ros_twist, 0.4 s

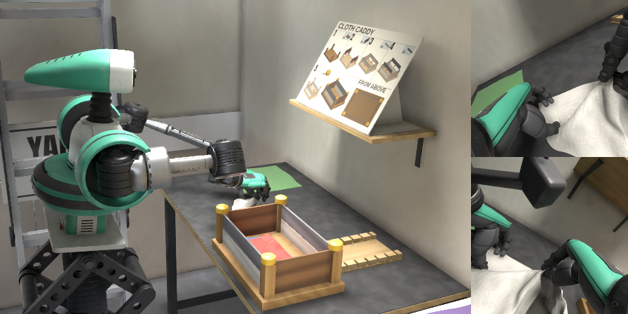R 597 109 875, 43 10 -89, 90 -5 43, 0, tips 14 39 125, 24 47 125, 7 49 126, -10 43 56, -22 42 51. L 613 231 817, 1 -24 -97, -100 0 -1, 40, tips 15 -19 124, 24 -74 125, 6 -74 125, -10 -40 66, -21 -39 60. Base. Camera -191 -1497 1660, 37 87 -34, 92 -39 2

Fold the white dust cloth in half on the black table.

right_twist: {linear: {x: 0.034, y: -0.003, z: -0.029}, angular: {x: 0.03, y: -0.06, z: 0.00}}
right_gripper: {position: 0.000}
right_thumb: {thumb_x: 0.000, thumb_y: 0.000, thumb_z: 0.000}
right_index: {index_x: 0.000, index_y: 0.000, index_z: 0.000}
right_middle: {middle_x: 0.000, middle_y: 0.000, middle_z: 0.000}
right_ring: {ring_x: 0.000, ring_y: 0.000, ring_z: 0.000}
right_little: {little_x: 0.000, little_y: 0.000, little_z: 0.000}
left_twist: {linear: {x: 0.000, y: 0.000, z: 0.000}, angular: {x: 0.00, y: 0.00, z: 0.00}}
left_gripper: {position: 0.044}
left_thumb: {thumb_x: 0.000, thumb_y: 0.000, thumb_z: 0.000}
left_index: {index_x: 0.000, index_y: 0.000, index_z: 0.000}
left_middle: {middle_x: 0.000, middle_y: 0.000, middle_z: 0.000}
left_ring: {ring_x: 0.000, ring_y: 0.000, ring_z: 0.000}
left_little: {little_x: 0.000, little_y: 0.000, little_z: 0.000}
cmd_vel: {linear: {x: 0.000, y: 0.000}, angular: {z: 0.000}}
